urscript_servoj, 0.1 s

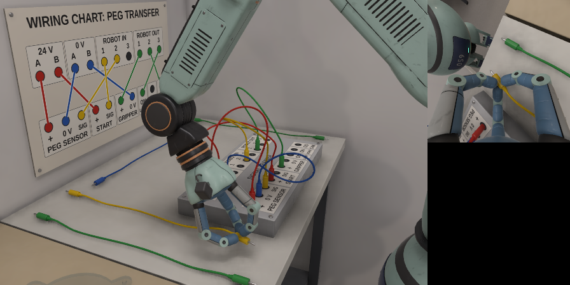R joints -4 29 111 8 65 8, 298 55 37, -56 10 -82, 81 -13 -57, 9, tips 0 -11 130, 13 5 132, -12 5 132. Torso joints 255. Base. Camera 139 612 436, 33 -87 -36, -94 -35 -1
servoj([-0.0647, 0.5047, 1.9427, 0.1394, 1.1331, 0.1311])
rq_move(239)
set_thumb([0.000, -0.011, 0.130])
set_index([0.013, 0.005, 0.132])
set_middle([-0.012, 0.005, 0.132])
set_torso([0.255])
set_base([0.000, 0.000, 0.0000])

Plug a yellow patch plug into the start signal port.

servoj([-0.0628, 0.4837, 1.9263, 0.1358, 1.1738, 0.1351])
rq_move(255)
set_thumb([0.000, -0.010, 0.130])
set_index([0.003, 0.002, 0.126])
set_middle([-0.004, 0.003, 0.127])
